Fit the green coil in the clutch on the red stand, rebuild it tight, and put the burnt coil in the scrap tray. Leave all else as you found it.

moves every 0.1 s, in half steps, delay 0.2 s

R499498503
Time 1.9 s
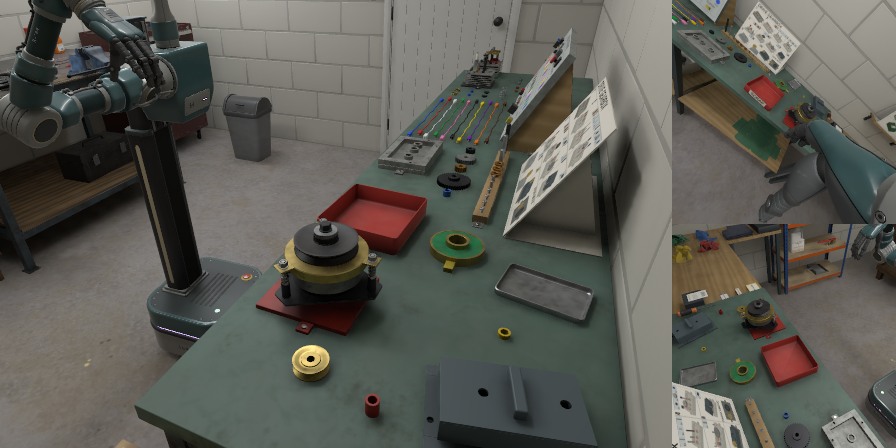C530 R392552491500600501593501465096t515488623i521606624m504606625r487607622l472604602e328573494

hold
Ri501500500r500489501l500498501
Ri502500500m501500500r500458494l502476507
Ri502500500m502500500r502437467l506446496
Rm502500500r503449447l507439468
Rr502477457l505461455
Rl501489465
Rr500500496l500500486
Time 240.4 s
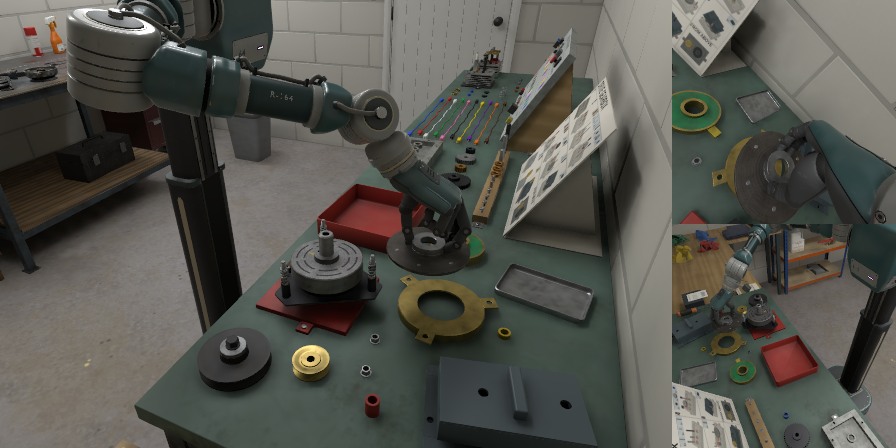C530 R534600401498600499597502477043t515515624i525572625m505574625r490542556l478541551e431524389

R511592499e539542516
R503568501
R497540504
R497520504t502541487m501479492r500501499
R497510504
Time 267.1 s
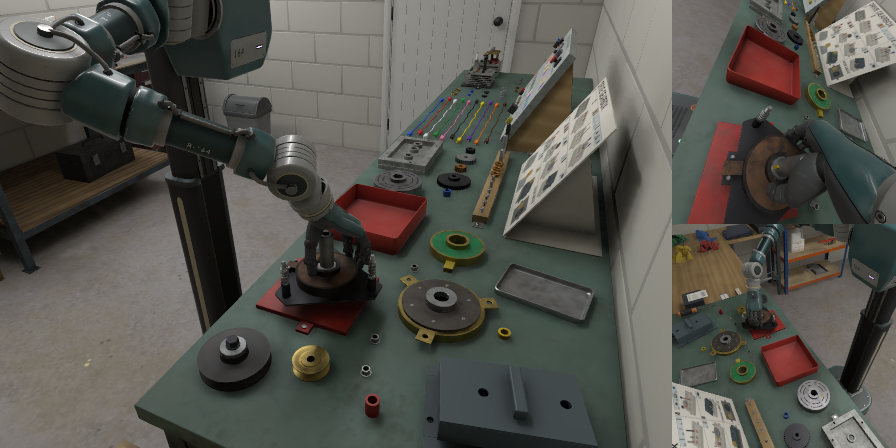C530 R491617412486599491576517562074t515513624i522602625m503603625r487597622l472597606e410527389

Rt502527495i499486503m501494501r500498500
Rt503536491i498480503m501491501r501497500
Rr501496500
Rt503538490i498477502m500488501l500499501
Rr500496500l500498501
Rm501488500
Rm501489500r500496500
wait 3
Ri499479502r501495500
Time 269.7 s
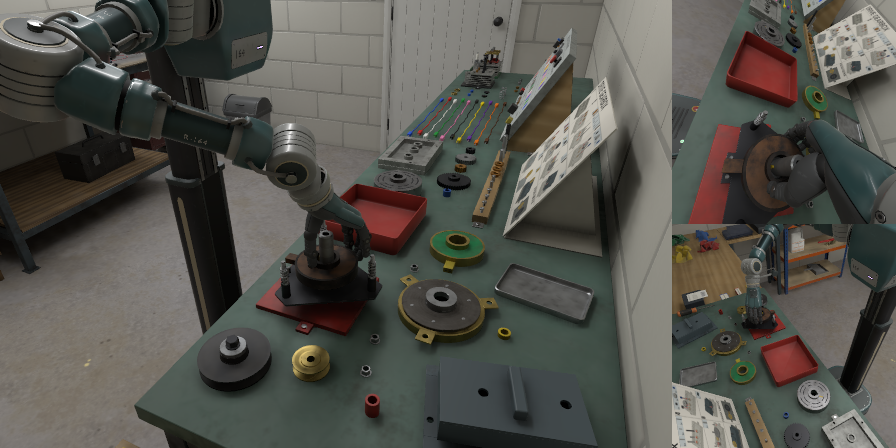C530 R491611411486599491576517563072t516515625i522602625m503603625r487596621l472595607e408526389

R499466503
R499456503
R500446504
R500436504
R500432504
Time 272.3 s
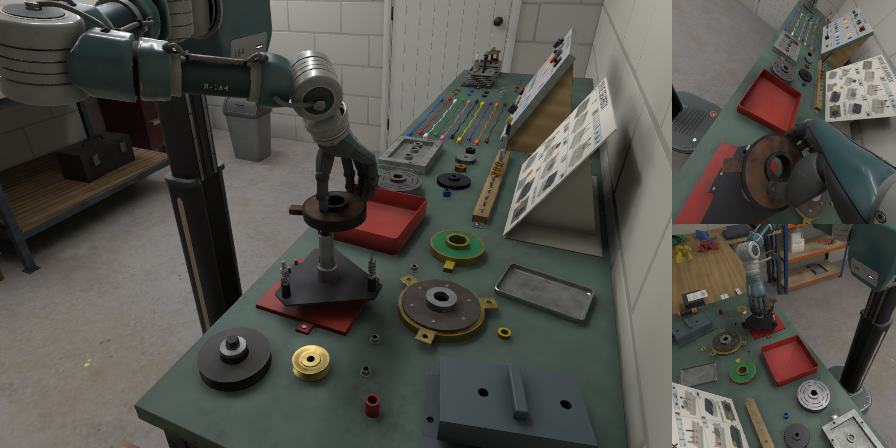C530 R496590424489599487552517584072t516515625i521601625m504602625r488596621l472595607e415522388

R536502600500422500500e625512523
R535508599500422500500e622512531
R535520594499422498500e621520543
R531534587499420498500e618526554
R529546582499418498500e610530562
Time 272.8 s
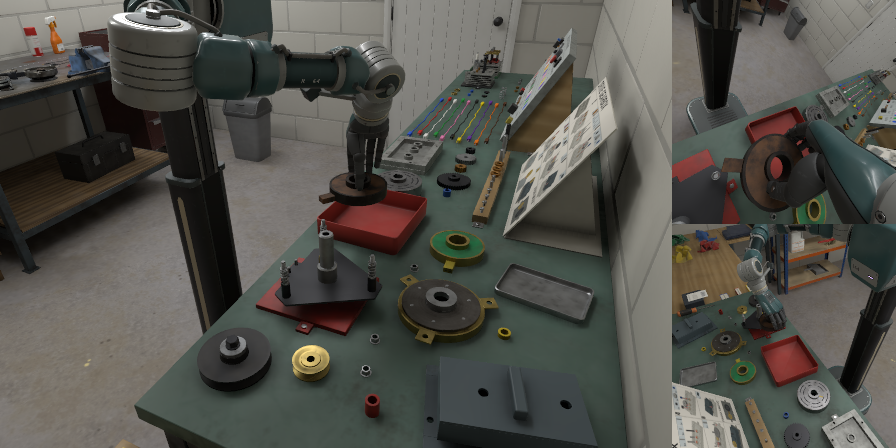C530 R507592448500598483487517598072t516515625i521601625m504602625r488596621l472595607e445526392

R527558578499418498500e607534572
R527560574499420498500e595536576
R522550563500434500500e573530567
R516534546500452500500e553520554
R508516525499474498500
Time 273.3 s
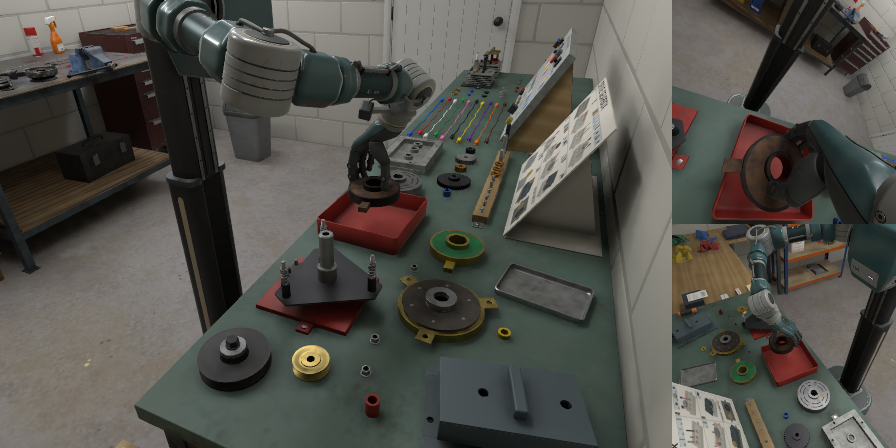C530 R515605468512598487427518566072t516515625i521602625m504602625r488596621l472595607e473534408

R500502509499490498500
hold
hold
hold
R500520504
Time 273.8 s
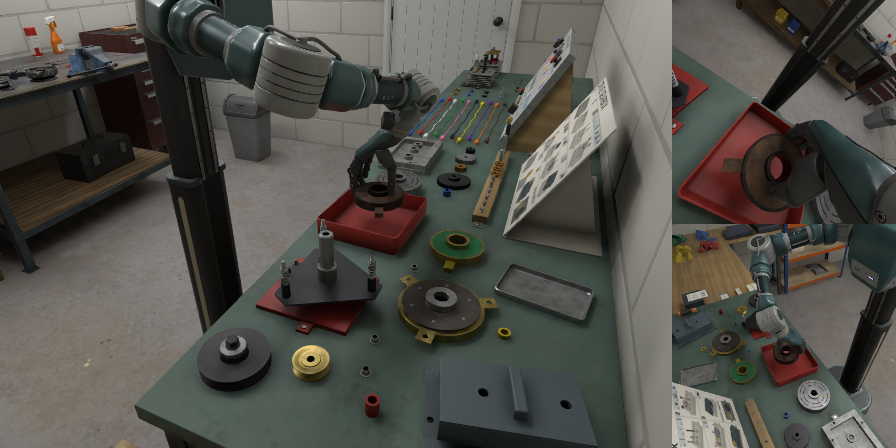C530 R517611474515598490414518547072t516515625i521602625m504602625r488596621l472595607e480536415

R498546505
R495562504497500499500
R495554504
R495538504
R496520502
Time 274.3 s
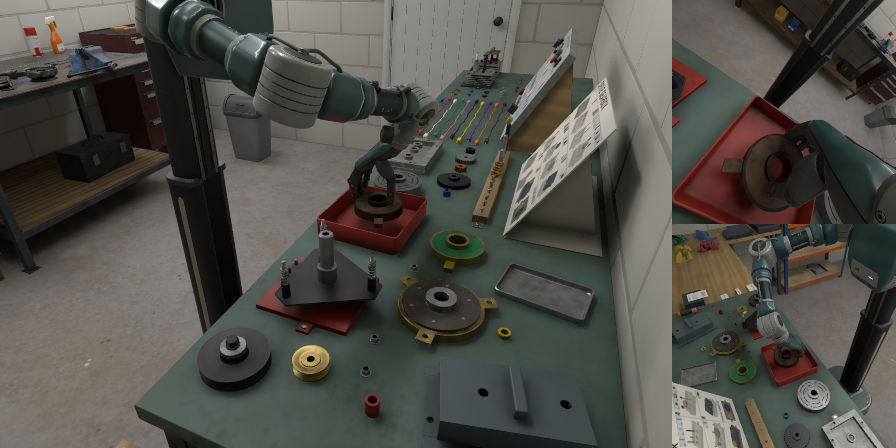C530 R517619474515598489414518548072t516515625i521602625m504602625r488596621l472595607e480541417

R499508503
R499506503e504500505
R497502504e504498503
Re503496501
Rt500537489r501494501
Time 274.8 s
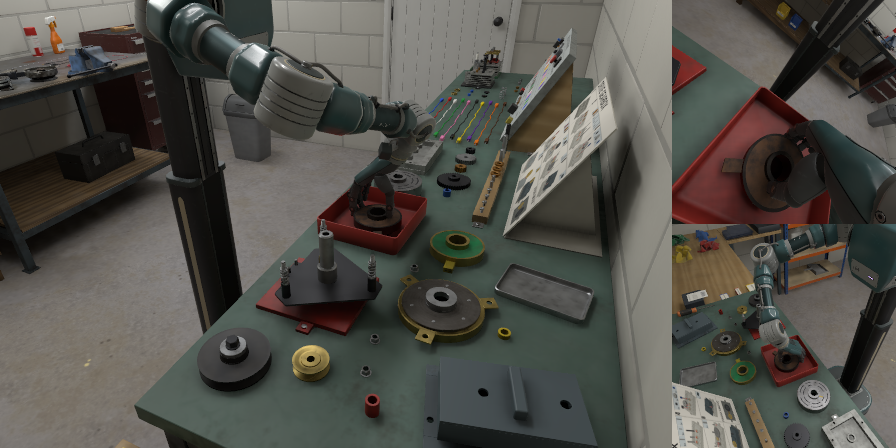C530 R517626474515598489414519547072t516515625i521602625m504602625r488596621l472595607e480545419

hold
hold
R499500503t500519497i499489502m501494501r500497500
Rt501500500i500501500m500499500r500499500
R499498503t501499500m500501500r500501500l500501500
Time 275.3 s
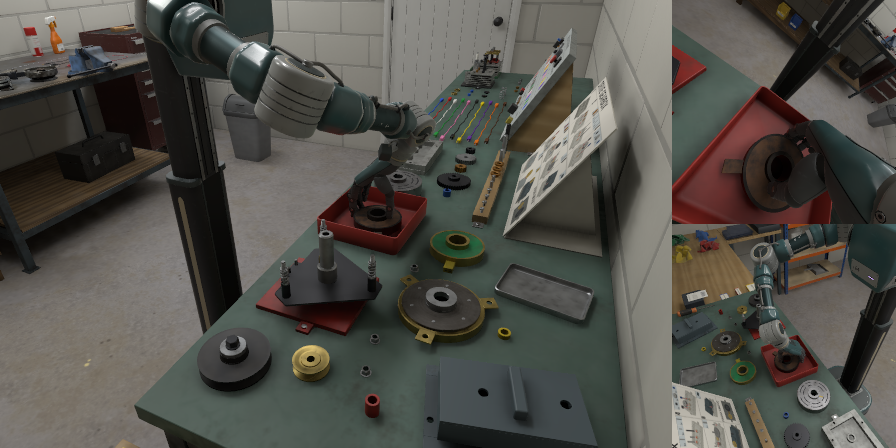C530 R517626474515598489414519547072t515515625i521601625m504602625r488596622l472595607e480544419

Rt501499500i500502500m500502500r500502500l500502499
Rt500499500i500502500m500502500r500503500l500503499
Rt500499500i500502500m500502500r500503500l500503499
Rt500491499i500503499r500507500l500504498
Rt500483499i500501500r500507500l500505497
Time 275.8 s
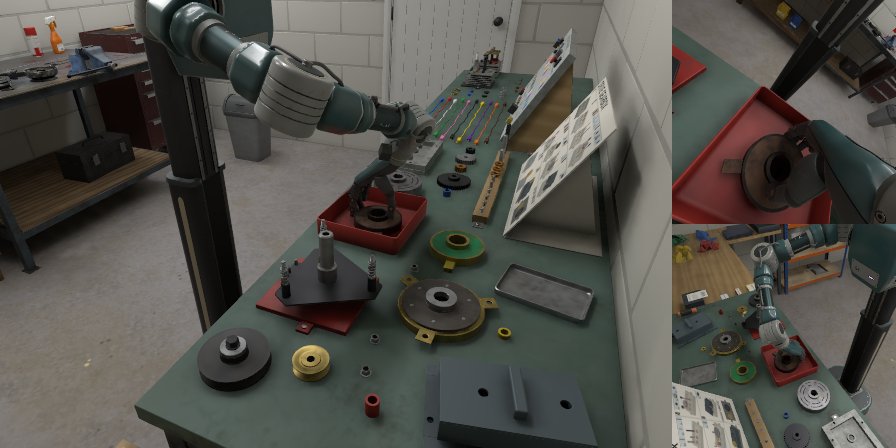C530 R517626474515598489414519547078t516512625i522604624m504604625r487598622l472597606e480544419

Rt500477498r500506500l500507496
Rl499506497
Rt500492499
hold
hold
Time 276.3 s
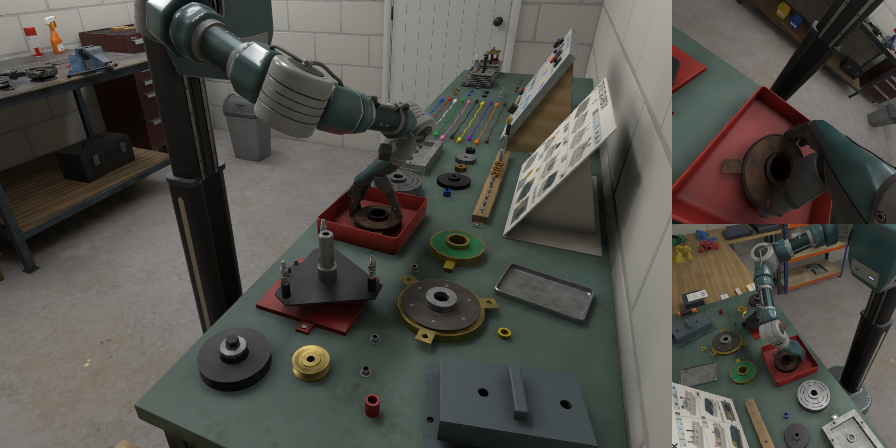C530 R517626474515598489414519547096t515489623i522606624m504606625r487607622l472604603e480544419

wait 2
Rl500499500
R499498503
R499496503
R499492503l501499501
R499488503
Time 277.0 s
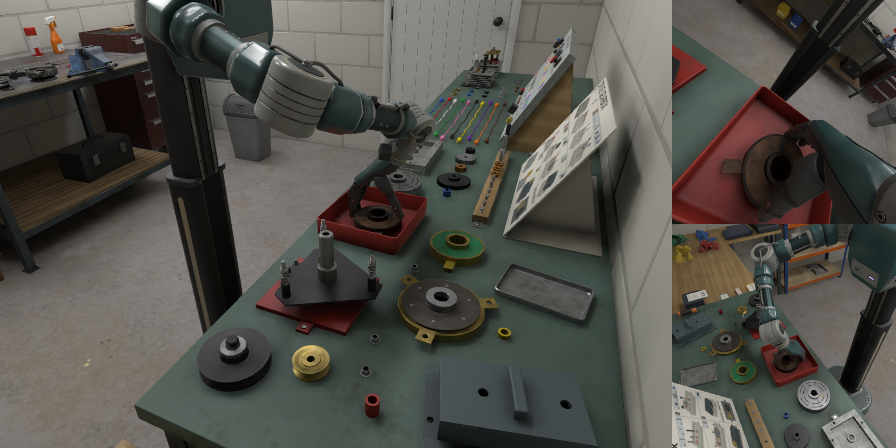C530 R517626474515598489414519547096t515487623i522606624m504606625r487607622l472604602e480544419

R499476503l500499501
R499462503l499501500
R499462503
R498478501l500501499
hold
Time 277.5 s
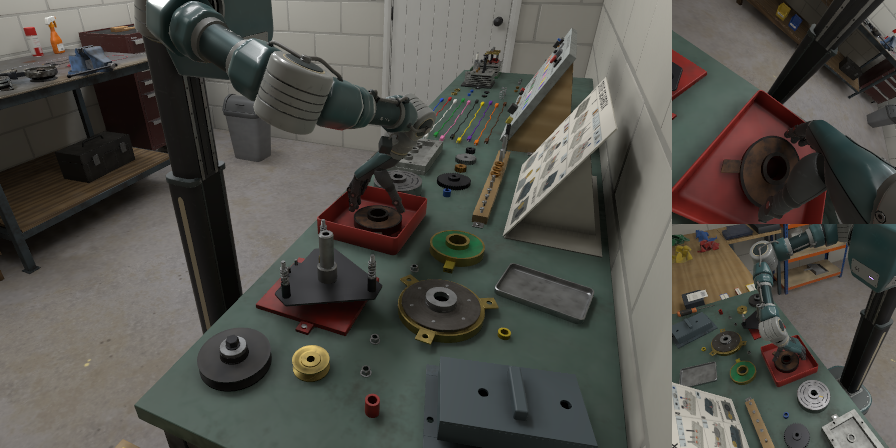C530 R517621474515598489414519547096t515487623i522606624m504606625r487607622l472603603e480542418

hold
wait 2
R499498503
Re504500498
hold
R499498503e502512495
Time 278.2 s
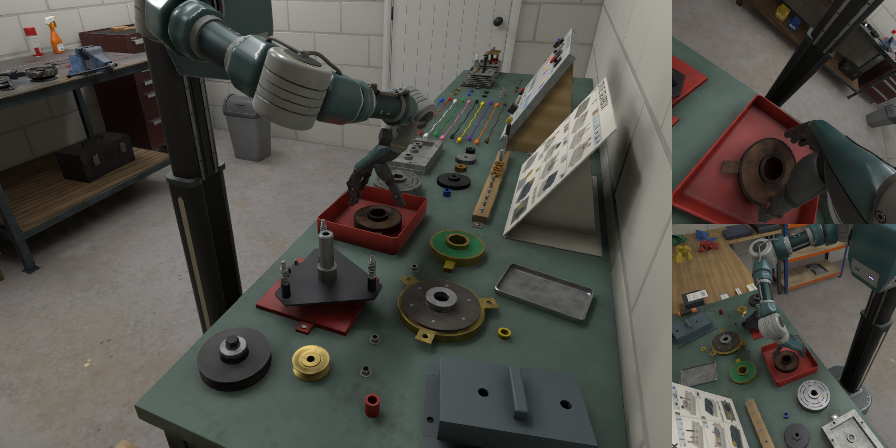C530 R517619474515598489414519547096t515487623i522606624m504606625r487607622l473601604e480541417

Re499516494
Re499522494
Re499518494
Re499520494
Re499520494
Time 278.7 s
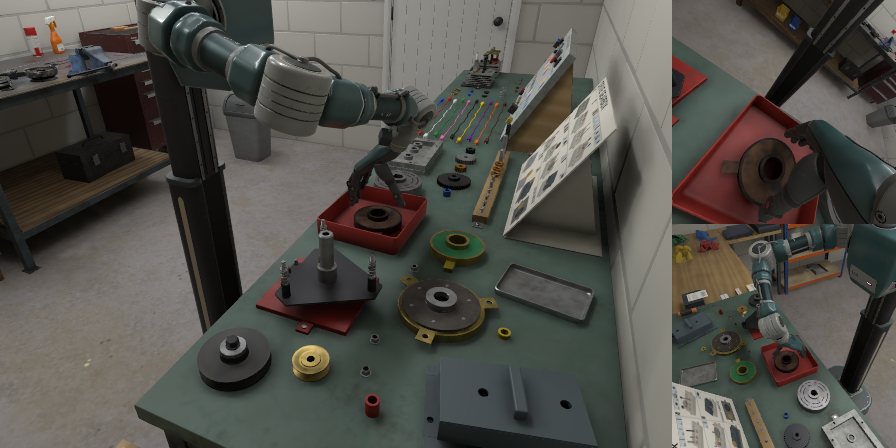C530 R517618474516598489414519548096t515487623i522606624m504606625r487607622l473601604e480543416

Re500520496
Re500520496
Re500520496
R499500503e500520496
R499500503e501516497
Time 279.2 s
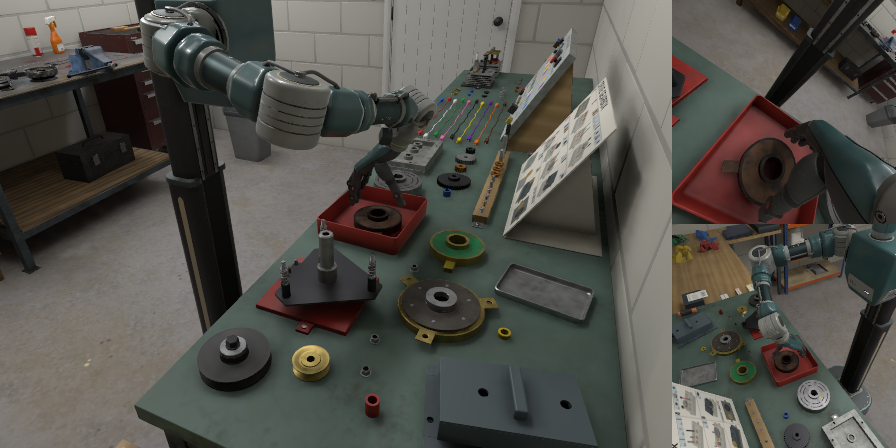C530 R517618474515598489414519547096t515487623i522606624m504606625r487607622l473601604e480548414

Re502510499
R499500503
hold
hold
hold
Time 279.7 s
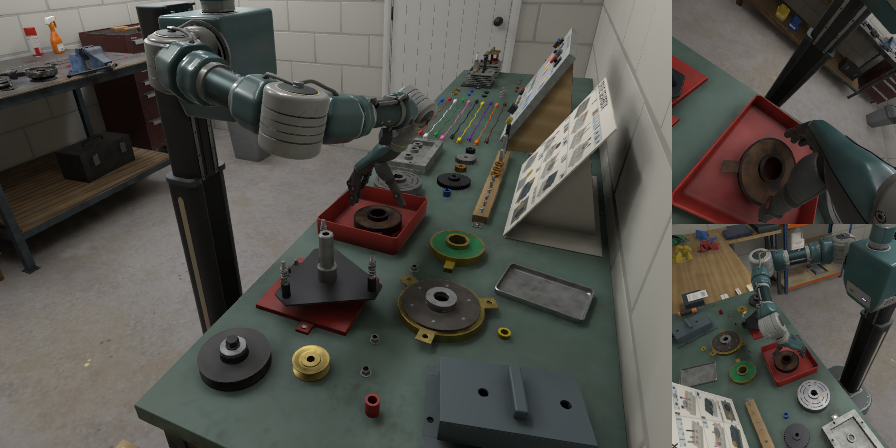C530 R517618474515598489414519548096t515487623i522606624m504606625r487607622l473601604e480551413

hold
R505484497
R515466490501504502500
R537454475501512502500
R557458461501522502500
R580474445500530500500
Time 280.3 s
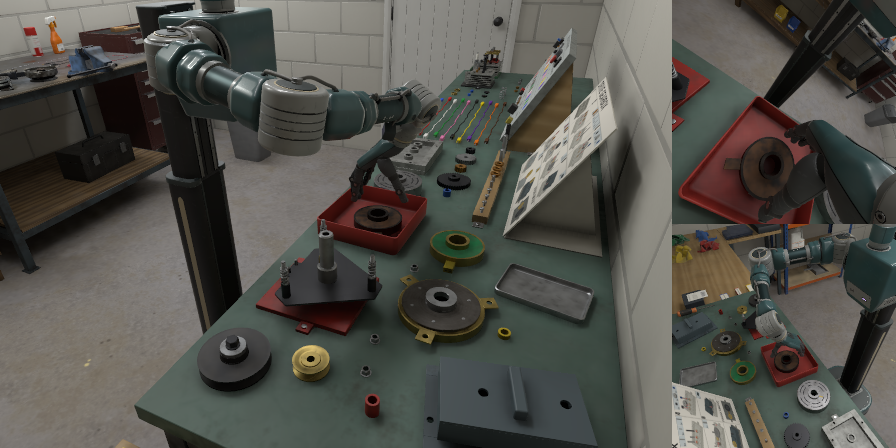C530 R519614473514598489415518549096t515487623i522606624m504606625r487607622l473601604e480550413

R594490434500534500500e517494516
R603500427500536500500e527498527
R603502429500536500500e531500536
R592514437500534500500e535512543
R576526447500528500500e538516550
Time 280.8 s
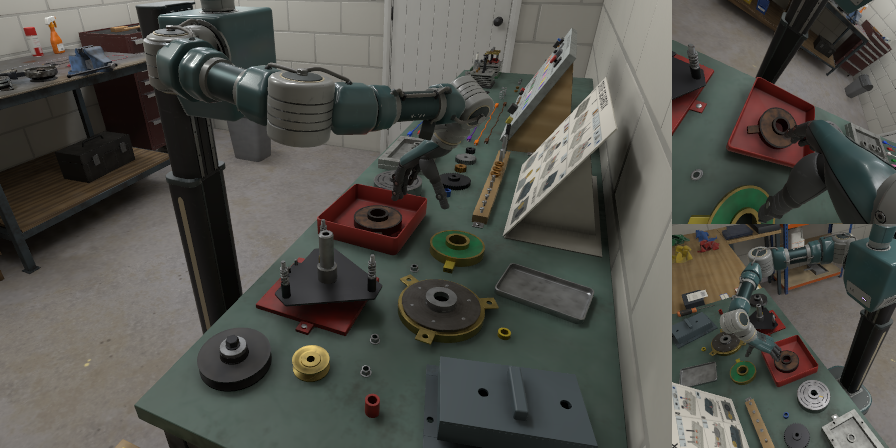C530 R541610457510599487431517570096t515487623i522606624m504606625r487607622l473601604e482548416

R553536463500520500500
R531536478499514498500
R513524491
R504508498
hold
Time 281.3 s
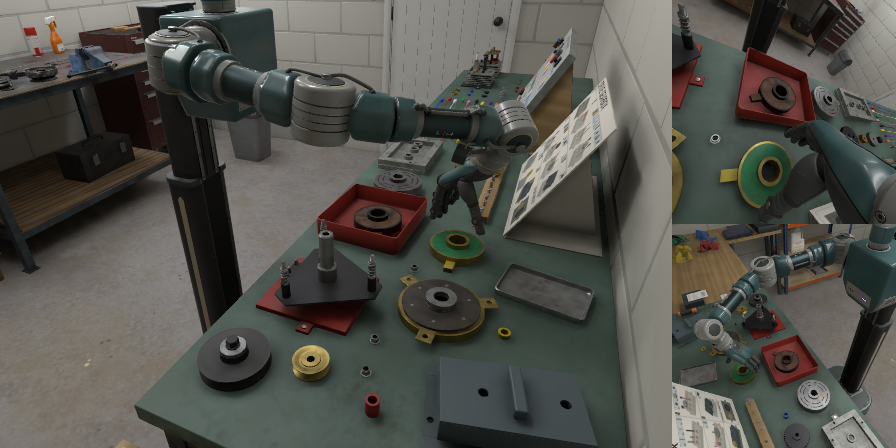C530 R556617446506599486446515583096t515487623i522606624m504606625r487607622l473601604e490552426

hold
R497500504
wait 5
R498526505
R499550507
R498554505
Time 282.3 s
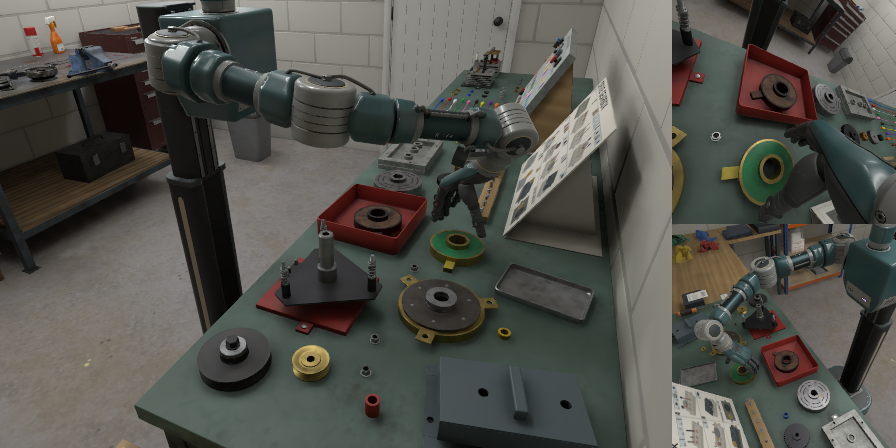C530 R556618446507599485446516583096t515487623i522606624m504606625r487607622l473601604e490552426

R500534500
hold
R499504503
hold
Rt500510502i499491502m500495500r500495500l499495503
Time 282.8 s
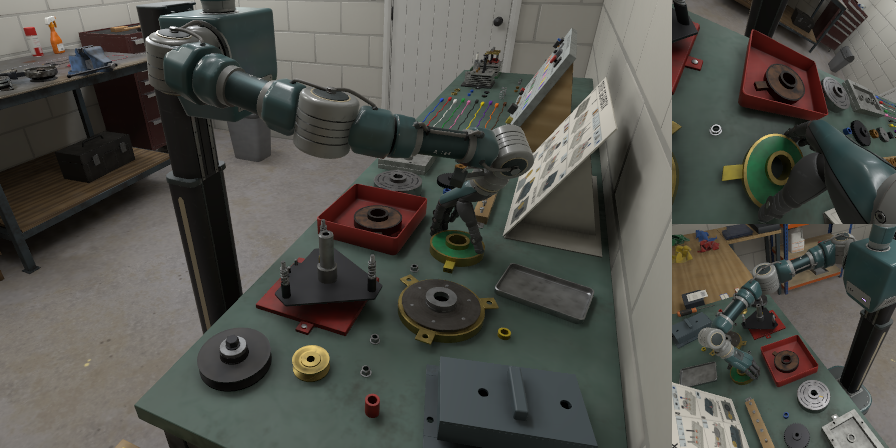C530 R556627446507599485446516583096t515487623i522606624m504606625r487607622l473601604e491557429

hold
Ri499497501m500495500r500495500l500495503
Rt500504500m500495500r500495500l500495502
Rt500503499m500495500r500495500
Rt500503499m501500500r500495500l500497501
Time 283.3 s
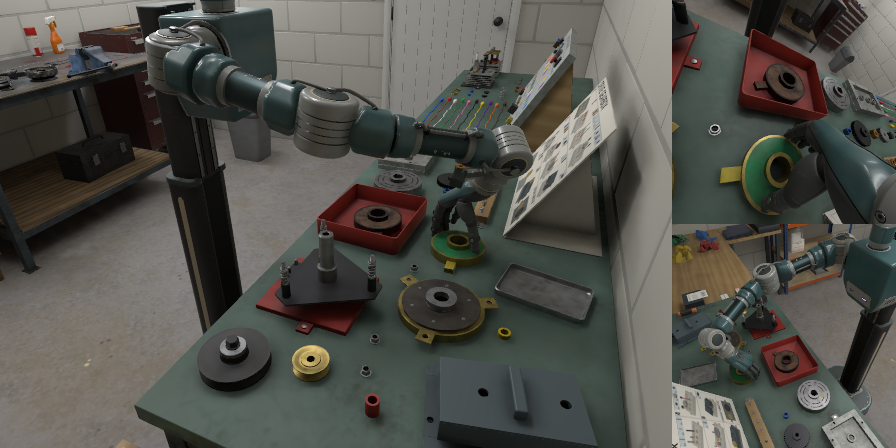C530 R556627446507599485446516583090t515497625i521602625m504601625r487602622l472595607e491558429

Rt499504500i500499500r500495500l500493501
Rt499506500r500495500l500493501
R496498502t500507500r500495500l500494500
Rr500501500l500495500
Rt500505500r500501500l500495500
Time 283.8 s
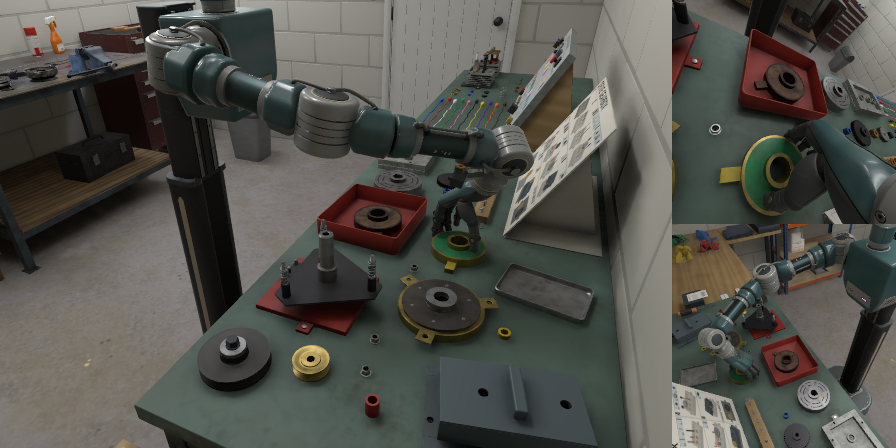C530 R556627446507599485446516583084t515503624i521602625m504601625r487595622l473586609e491557429

Rt500505500l500494500
Rt500505500l500495500
Rt500501500i500498500l499503501
Rt500505500i500496501m500498500r500499500l499519498
Rt500509500i500494502m500497501r500498500
